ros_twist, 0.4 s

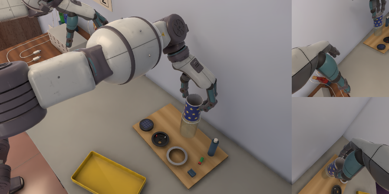R 954 -398 203, 0 0 -100, 49 -87 0, 50, tips 22 21 153, 30 92 154, 6 92 154. L 693 -26 275, 0 0 -100, -100 0 0, 119, tips 21 14 152, 30 -130 154, 6 -130 154. Camera 588 -840 809, 26 62 -74, 92 -39 0

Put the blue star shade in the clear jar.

right_twist: {linear: {x: 0.000, y: 0.000, z: -0.019}, angular: {x: 0.00, y: 0.00, z: 0.00}}
right_gripper: {position: 0.035}
right_thumb: {thumb_x: 0.000, thumb_y: 0.000, thumb_z: 0.000}
right_index: {index_x: 0.000, index_y: 0.000, index_z: 0.000}
right_middle: {middle_x: 0.000, middle_y: 0.000, middle_z: 0.000}
left_twist: {linear: {x: 0.000, y: 0.000, z: 0.000}, angular: {x: 0.00, y: 0.00, z: 0.00}}
left_gripper: {position: 0.119}
left_thumb: {thumb_x: 0.000, thumb_y: 0.000, thumb_z: 0.000}
left_index: {index_x: 0.000, index_y: 0.000, index_z: 0.000}
left_middle: {middle_x: 0.000, middle_y: 0.000, middle_z: 0.000}
